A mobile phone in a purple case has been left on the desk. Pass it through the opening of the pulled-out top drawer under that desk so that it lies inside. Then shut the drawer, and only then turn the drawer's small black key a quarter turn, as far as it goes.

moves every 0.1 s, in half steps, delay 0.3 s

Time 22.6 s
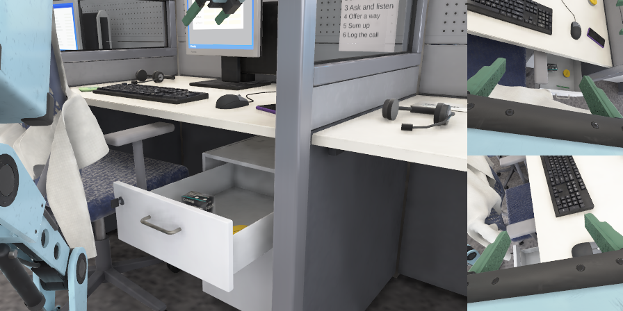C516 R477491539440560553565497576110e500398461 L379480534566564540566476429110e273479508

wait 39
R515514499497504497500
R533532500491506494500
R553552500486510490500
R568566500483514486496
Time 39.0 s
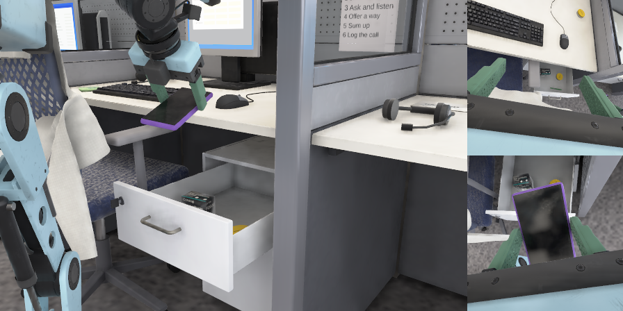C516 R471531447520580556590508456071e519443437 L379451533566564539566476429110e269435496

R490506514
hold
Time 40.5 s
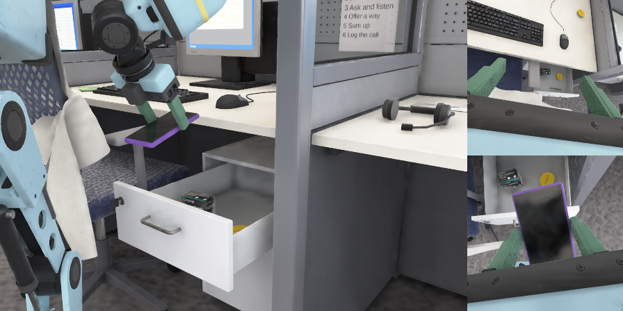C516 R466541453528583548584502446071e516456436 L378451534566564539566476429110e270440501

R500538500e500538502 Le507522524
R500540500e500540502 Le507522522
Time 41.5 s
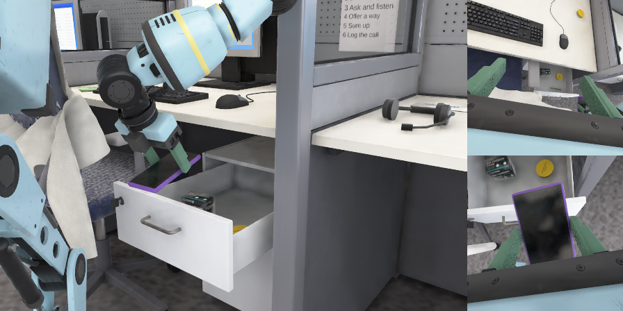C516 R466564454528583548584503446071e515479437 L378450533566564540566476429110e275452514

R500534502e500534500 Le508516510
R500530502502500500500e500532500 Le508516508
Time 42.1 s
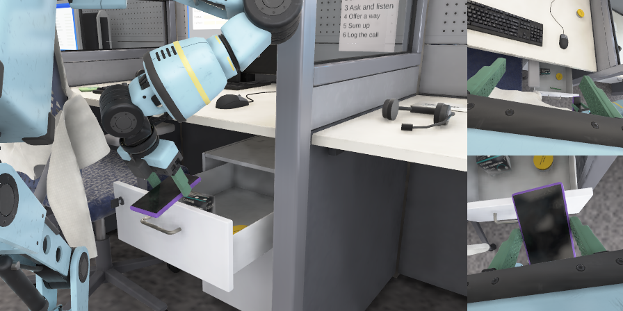C516 R466576454528582549584503446071e515491437 L378451534566564540566476429110e278457517

R500516502e499512496 L500502500e503506503
R498510500
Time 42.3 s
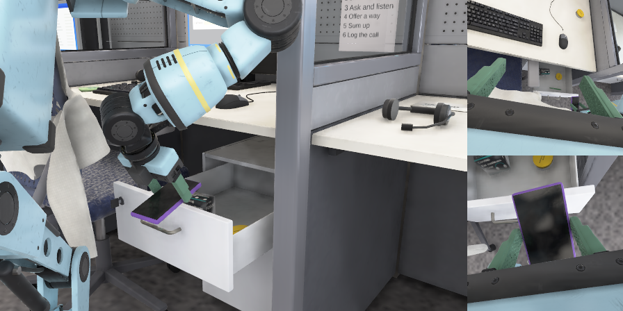C516 R466578454528582549584503446071e515492437 L379451533566564540566476429110e278458517

R498504500
R500502500
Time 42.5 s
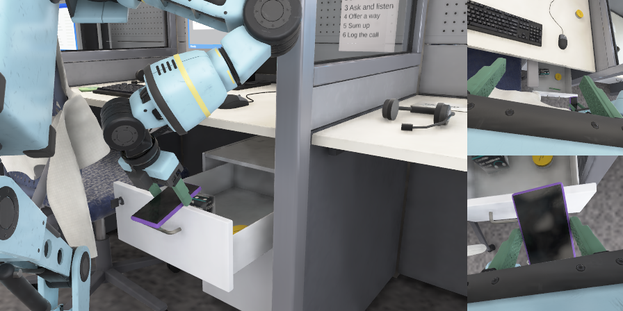C516 R466581454528582549584503446071e515495436 L379451534566564540566476429110e279459518

hold
hold
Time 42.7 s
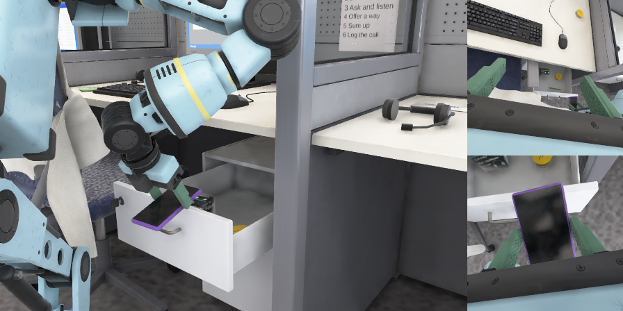C516 R466581454528582549584503446071e515495436 L379451533566564540566476429110e279459518

hold
R494506509500506498500
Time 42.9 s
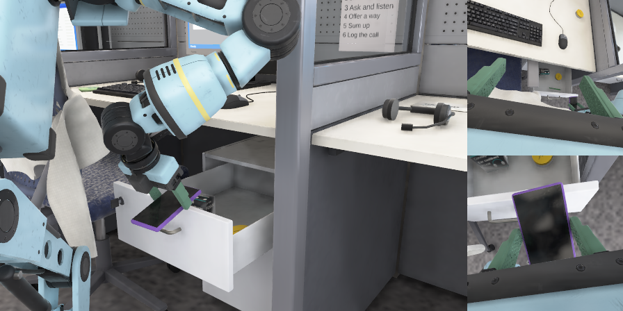C516 R466582454528582549584503446071e515495436 L379451533566564540566476429110e279459518

R489510520503514497500
R485512536503522497500
R485512548503528497500
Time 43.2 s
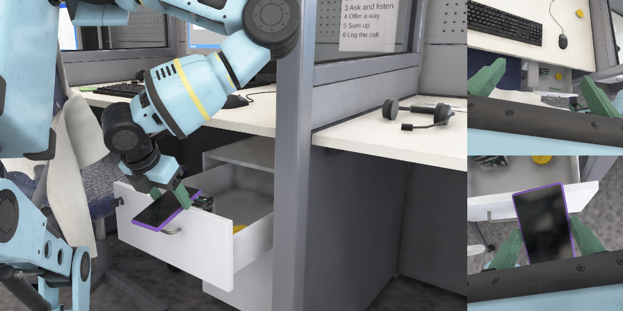C516 R466582455529582549584503446071e514496435 L379451533566564540566476429110e279459518

R488508561504532499500
R492502570504534501500
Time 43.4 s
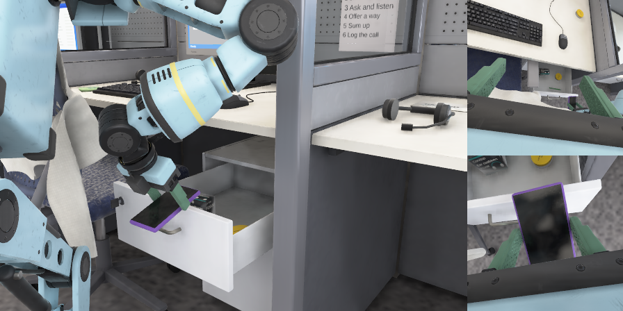C516 R464583458533581548580502440071e512501432 L379451533566564540566476429110e279459518

R499496576503536503500
R504490579503536505500
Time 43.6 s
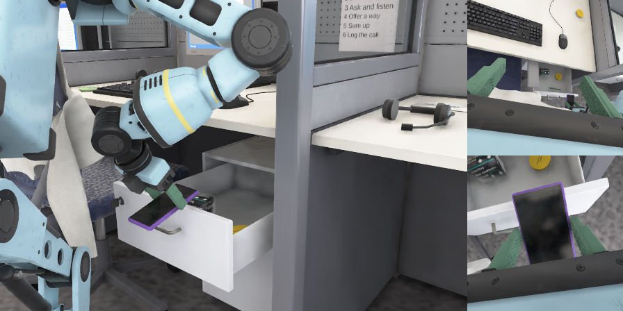C516 R463585463539580545573502431071e509506431 L379451533566564540566476429110e279459518

R510486578503534507500
R513484577504532509500
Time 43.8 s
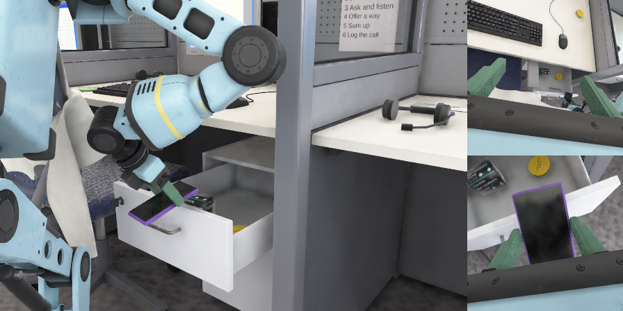C516 R462585469543580541566503425071e507509431 L379451533566564540566476429110e279459518

R516484574503534513500
R517488568501534513500
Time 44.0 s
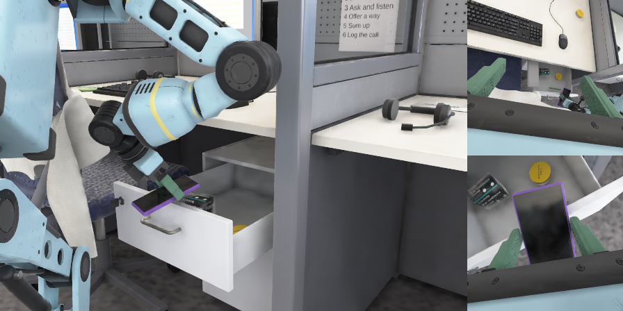C516 R463584478547581536554505416071e505514433 L379451534566564540566476429110e279459518

R519492560499532512500
R517498551499532514500
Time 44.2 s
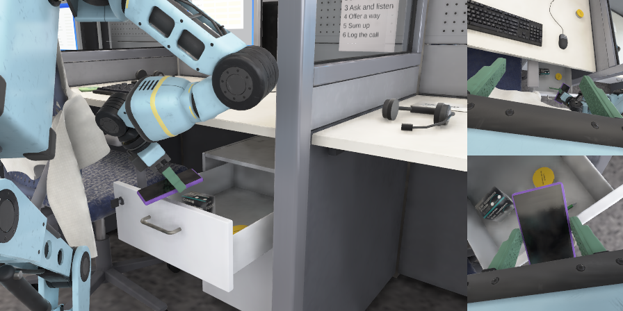C516 R464582487549582530543508410071e504517436 L379451534566564540566476429110e279459518

R515506542497532514500e480532514
R511512533495532513500e475536511
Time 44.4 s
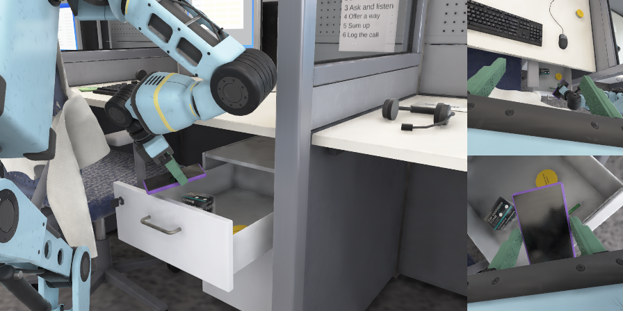C516 R466581494548584524530510405071e503519439 L379451534566564540566476429110e279459518

R509520525495532513500e475530511
R508530518495532511500
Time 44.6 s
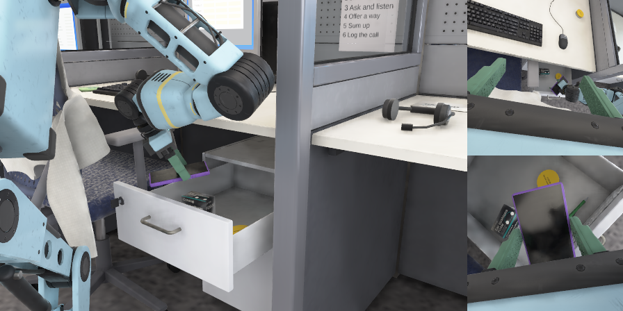C516 R468581500546587518518511402071e502521441 L379451534566564540566476429110e279459518

R504542511495532511500
R500552508493532513500
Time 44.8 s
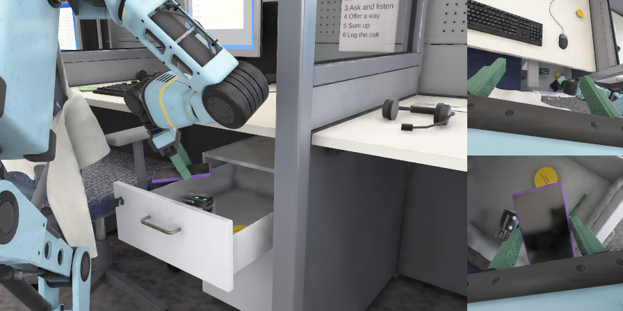C516 R470582504543590510505509401071e499526442 L379451534566564540566476429110e279460518

R494568507493530511500
R488580507494526509500
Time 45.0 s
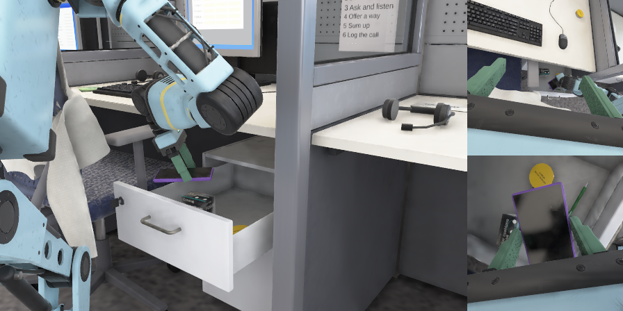C516 R471587506539592501489506401071e494530444 L379451533566564540566476429110e279459518

R484582508495516505500
R481576512498506501500
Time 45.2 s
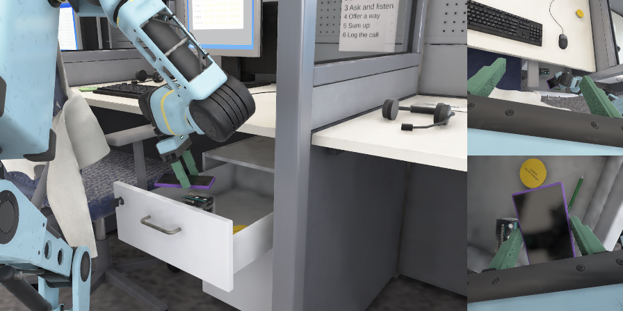C516 R471591507535594496479503402071e492532444 L379451533566564540566476429110e279459518

R482566514499500498500
R482556514499496498500
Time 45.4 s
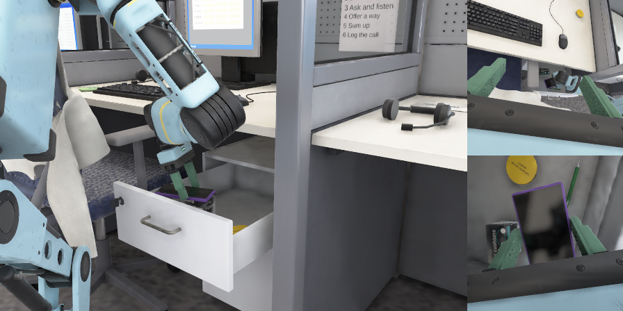C516 R470600508531595490469500405071e487536446 L379451534566564540566476429110e279459518

R485546513500494498500
R487538511502494499500
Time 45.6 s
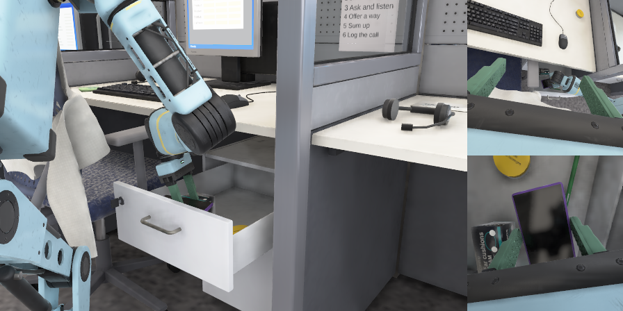C516 R467611510530594487466498406071e481541449 L379451534566564540566476429110e279459518

R489532510501496496500
R489528510501496496500
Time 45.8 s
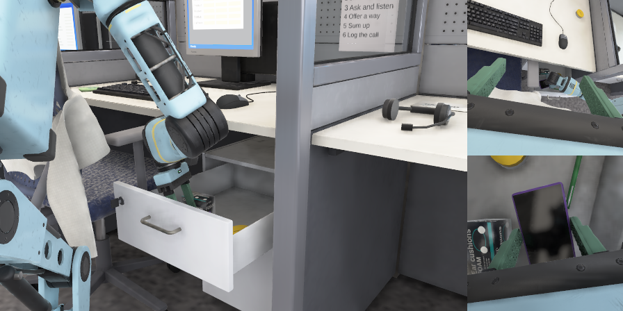C516 R466616511531594487467498406071e480542451 L379451534566564540566476429110e279459518

R492524508502496499500
R495518505
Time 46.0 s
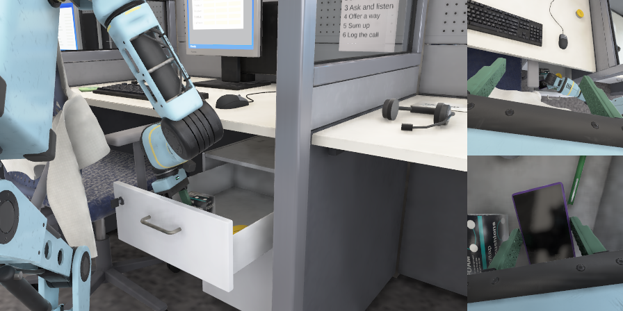C516 R464620512532594488469499405071e477543452 L379451534566564540566476429110e279459518

R498510501502498500500
hold
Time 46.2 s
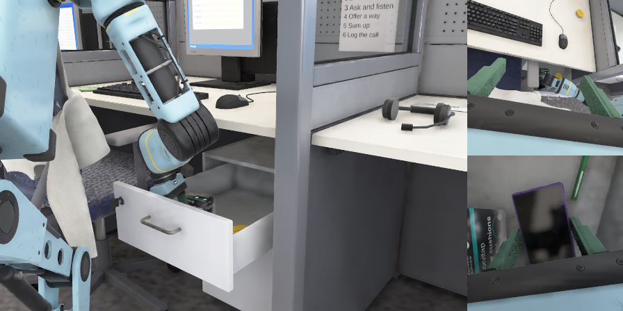C516 R463624513534593489471499404071e475545454 L379451534566564540566476429110e279459518

hold
R500498500
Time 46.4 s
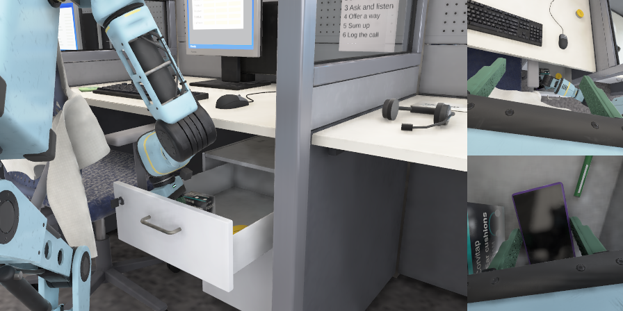C516 R462626514534593490472500404071e474545455 L379451534566564540566476429110e279459518

hold
R500504500
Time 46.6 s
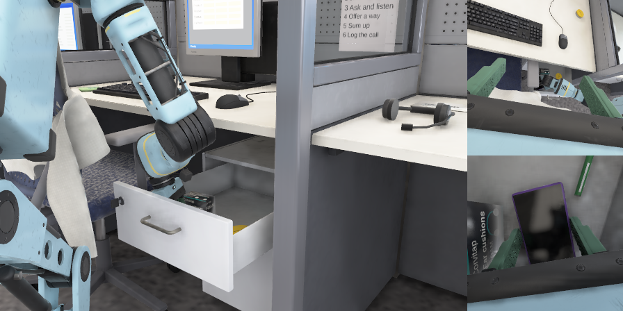C516 R462626514534593491472501404071e474545455 L379451534566564540566476429110e279459518

R500508500
R500510500
R500510500
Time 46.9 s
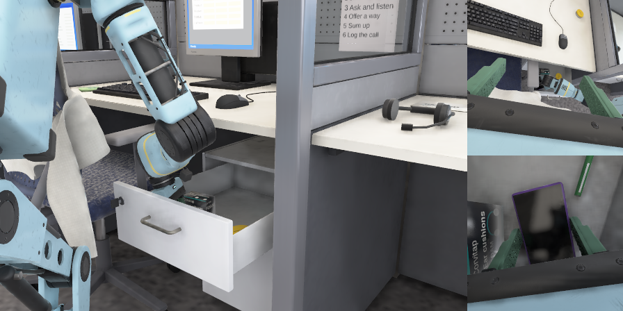C516 R463627514534593491472501404071e474545455 L379451534566564540566476429110e279459518

R500510500
R500510500
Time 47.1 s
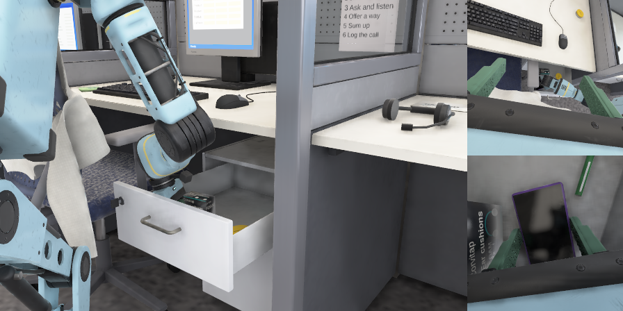C516 R463628514534593491472501404071e474545455 L379451534566564540566476429110e279459518

R500498500
hold
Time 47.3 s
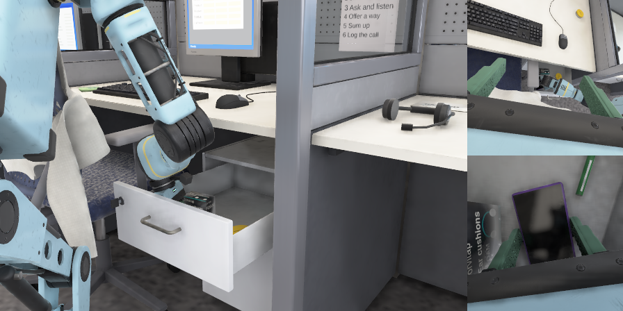C516 R463629514534593490472500404071e473545455 L379451533566564540566476429110e279459518

hold
hold
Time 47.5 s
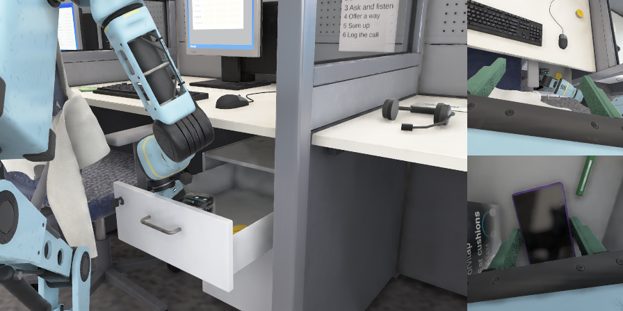C516 R463629514534593490472500404071e473545455 L378451533566564540566476429110e279459518

hold
hold
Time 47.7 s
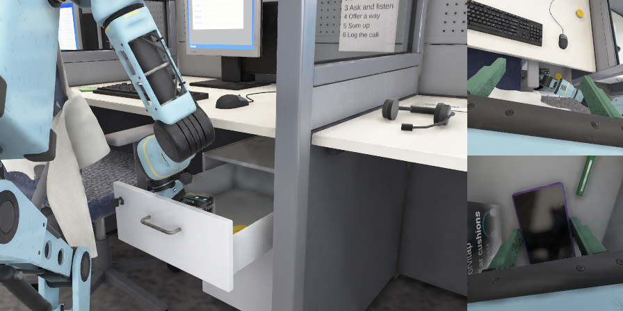C516 R463629514534593491472500404071e473545455 L379451534566564540566476429110e279459518

R500500500498500500515
hold
R498498500
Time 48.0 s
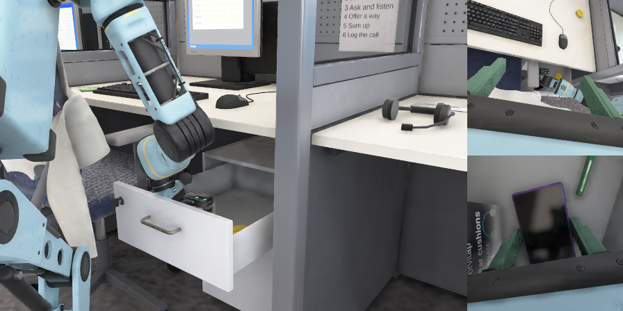C516 R463629514534593491472501404071e473545455 L379451534566564540566476429110e279459518

hold
hold
